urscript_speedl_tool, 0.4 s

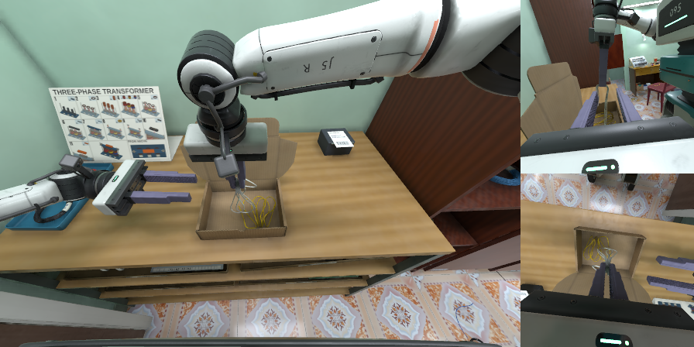R -54 317 267, 0 98 21, -100 0 -3, 10. L -168 318 252, 100 5 0, 0 0 -100, 44. Base. Head 0 47. Camera 532, 0 73 68, 100 0 0

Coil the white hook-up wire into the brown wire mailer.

speedl(in_tool([0.002, 0.114, 0.155, -0.01, -0.72, -0.04]), a=5) # right
rq_move(245) # right
speedl(in_tool([-0.019, -0.022, -0.216, -0.04, -0.63, 0.06]), a=5) # left
rq_move(167) # left
set_base([0.000, 0.000, 0.000])
set_head([0.00, 0.00])
